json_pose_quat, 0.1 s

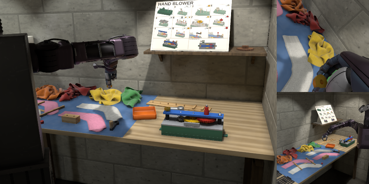R 491 -436 170, 0 0 -100, 99 -12 0, 21, tips 12 22 104, 20 55 105, 5 56 105, -8 35 47, -18 35 42. Base. Camera -979 -206 579, 92 -25 -29, -27 -96 -4
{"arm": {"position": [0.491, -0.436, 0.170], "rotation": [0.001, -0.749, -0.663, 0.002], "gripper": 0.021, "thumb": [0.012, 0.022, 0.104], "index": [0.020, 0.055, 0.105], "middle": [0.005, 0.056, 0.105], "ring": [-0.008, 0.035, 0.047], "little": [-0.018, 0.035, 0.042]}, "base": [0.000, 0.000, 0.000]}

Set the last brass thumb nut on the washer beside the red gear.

{"arm": {"position": [0.489, -0.440, 0.170], "rotation": [0.001, -0.749, -0.663, 0.000], "gripper": 0.006, "thumb": [0.014, 0.047, 0.095], "index": [0.018, 0.042, 0.101], "middle": [0.004, 0.042, 0.100]}, "base": [-0.010, -0.023, -0.075]}
